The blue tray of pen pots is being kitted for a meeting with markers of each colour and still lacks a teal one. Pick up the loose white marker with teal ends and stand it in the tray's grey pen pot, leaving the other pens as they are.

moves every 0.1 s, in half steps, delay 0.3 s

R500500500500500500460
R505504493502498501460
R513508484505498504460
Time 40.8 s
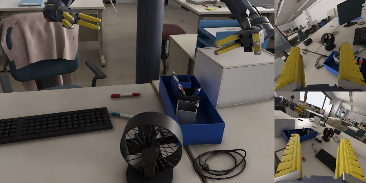C528 R449573525571507430433478429110e382587647 L582576470436507423427527563110e646588595

R525518465510494508500
R539532447515490515500e483486411
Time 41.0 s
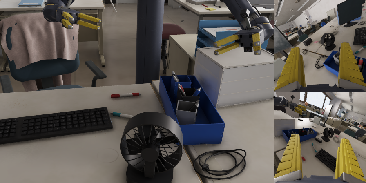C528 R449573525572507431433479429110e382587647 L582576470436507423427527563110e646588595

R543544438520486519460e488486393
R542546440521484522460e493482391
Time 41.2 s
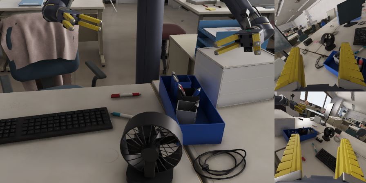C528 R451574523572510431434479428109e382587645 L582576470436507423427527563110e646588595

R539550442523484523460e499482392
R538552444523486523461e509484394
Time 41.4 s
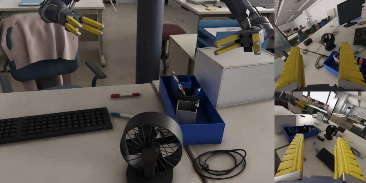C528 R456578517574518436439480424088e380586636 L582576469436507423427527563110e646588595

R537554446523486523500e519488397
R535556447524486521500
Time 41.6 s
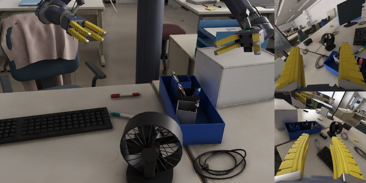C528 R461585509577531444447482417054e380583618 L582576470436507423427527563110e646588595

R535562447522484520500
R536566450521484522500
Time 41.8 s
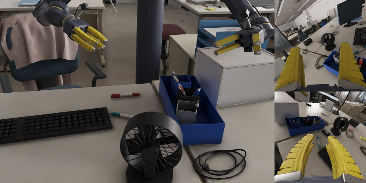C528 R465591503576542451452485413030e382582607 L582576470436507423427527563110e646588595

R536568450521486522500
R536572450520488519500
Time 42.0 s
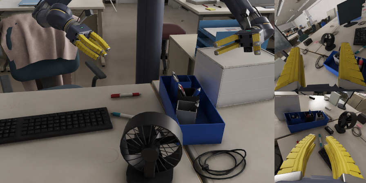C528 R468595499576549457457489411030e383582602 L582576469436507423427527563110e646588595

R537578452517490518500e566506428
R536582454512492513500
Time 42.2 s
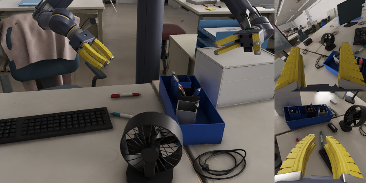C528 R472603493574558466463492407030e388581592 L582576470436507423427527563110e646588595

R536586459507496509500
R535588462
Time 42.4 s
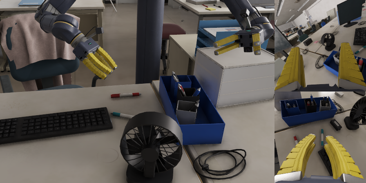C528 R477613487571566475469498405030e397581579 L582576469436507423427527563110e646588595

R529582471501500503500
R523570481
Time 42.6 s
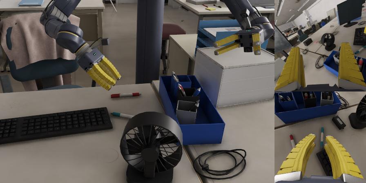C528 R481622482570569479471500404030e405582573 L582576469436507423427527563110e646588595

R515550489
R510532496
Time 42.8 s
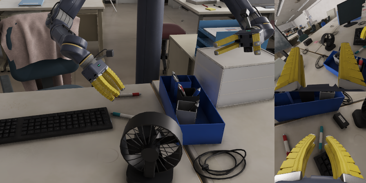C528 R484629479569569480472500404030e409584572 L582576470436507423427527563110e646588595

R503516497
hold
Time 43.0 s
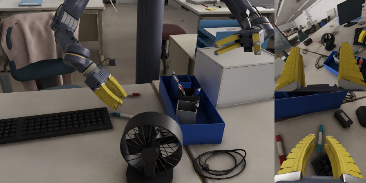C528 R486637478569569480472501404030e416586570 L582576470436507423427527563110e646588595

hold
R500500500
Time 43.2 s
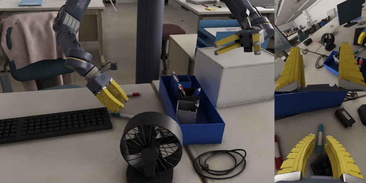C528 R487639477569569480471500404030e417587570 L582576470436507423427527563110e646588595

R503506499
R503510497
R504516495
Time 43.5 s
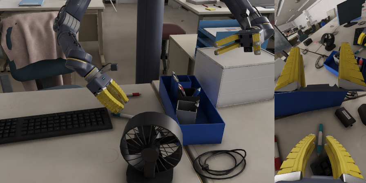C528 R487639477569569480471500404030e417587570 L582576470436507423427527563110e646588595

R504522495
R505524498
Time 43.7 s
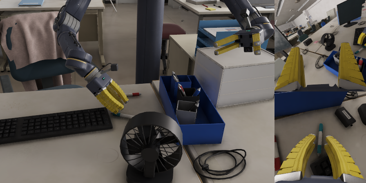C528 R487639477569570479471500404030e418587570 L582576470436507423427527563110e646588595

R503524499
R503518499
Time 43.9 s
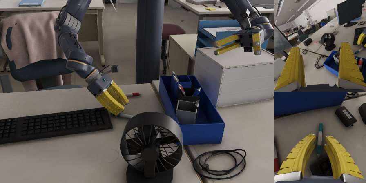C528 R488642476569569480471500404030e420588569 L582576470436507423427527563110e646588595

R500514500500500500470
R500510500
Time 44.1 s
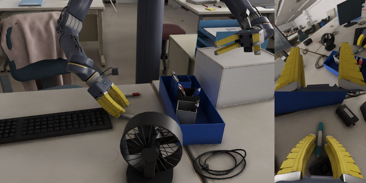C528 R488644476569569480471500404030e421588569 L582576470436507423427527563110e646588595

R500512500
hold
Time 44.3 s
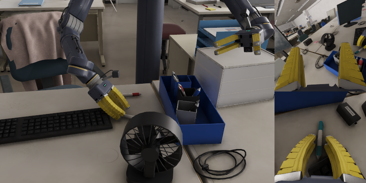C528 R488646476569569480471500404030e422589569 L582576470436507423427527563110e646588595

R498512504
hold
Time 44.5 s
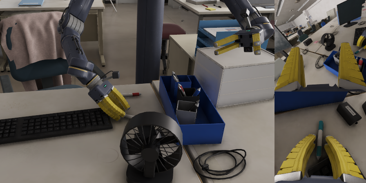C528 R488646476569569479471500404026e423589569 L582575470436507423427527563110e646588595

hold
R499490502
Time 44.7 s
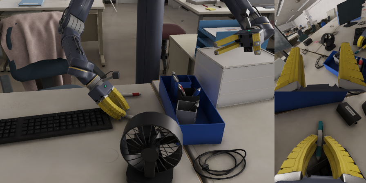C528 R488646476569569479471500404012e423589569 L582576470436507423427527563110e646588595

R501466498497498501500
R507430494486486503500
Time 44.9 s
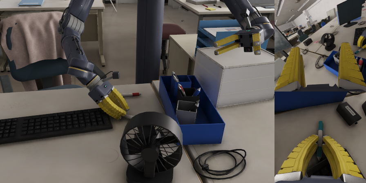C528 R488647476569569479471500404011e423589569 L582576470436507423427527563110e646588595

R513408495474472506500
R520404493464462509500
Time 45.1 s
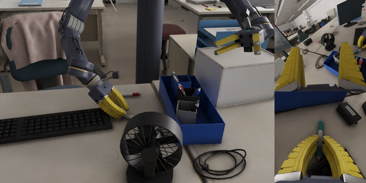C528 R488646476569569479471500404010e422589569 L582576470436507423427527563110e646588595

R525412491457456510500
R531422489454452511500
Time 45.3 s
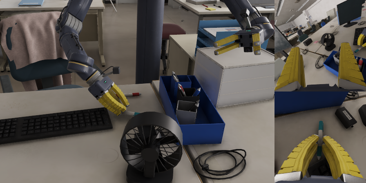C528 R489637475569569479478493403010e418586568 L582576470436507423427527563110e646588595

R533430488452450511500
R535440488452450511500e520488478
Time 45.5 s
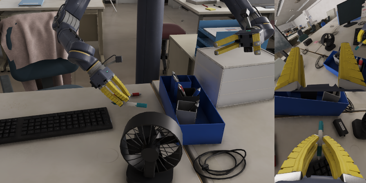C528 R491629475569569479488482402010e417584567 L582576470436507423427527563110e646588595

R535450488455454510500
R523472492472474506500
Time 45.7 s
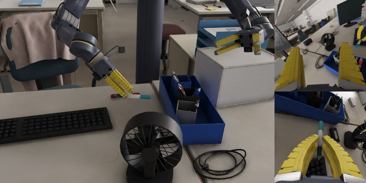C528 R494620474570568479507465407000e417582564 L582576470436507423427527563110e646588595

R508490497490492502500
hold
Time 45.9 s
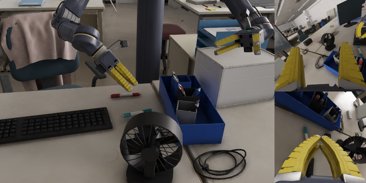C528 R498614472571568480525450417000e419580562 L582576470436507423427527563110e646588595

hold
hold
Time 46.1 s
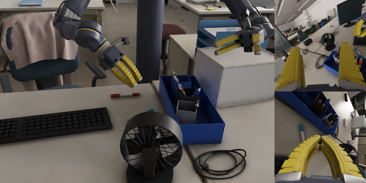C528 R501610471572567480535441428000e421580560 L582576470436507423427527563110e646588595

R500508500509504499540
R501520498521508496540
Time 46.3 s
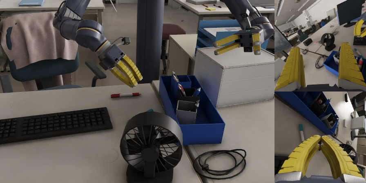C528 R501610471571567480536441428000e421580560 L582576470436507423427527563110e646588595

R501542498540514493540
R501564498557520493540
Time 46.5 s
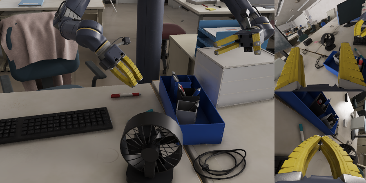C528 R501610471571567480536441428000e421580560 L582576470436507423427527563110e646588595

R501578498562524495532
R503584499562524497500
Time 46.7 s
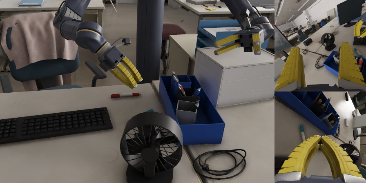C528 R501613471572568485532448420007e423578558 L582576470436507423427527563110e646588595

R504576500550518499500
R507564499536512502500
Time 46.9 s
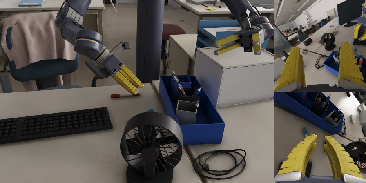C528 R501618471573568492526462411026e426577556 L582576470436507423427527563110e646588595

R506546500518508503500
R506528500
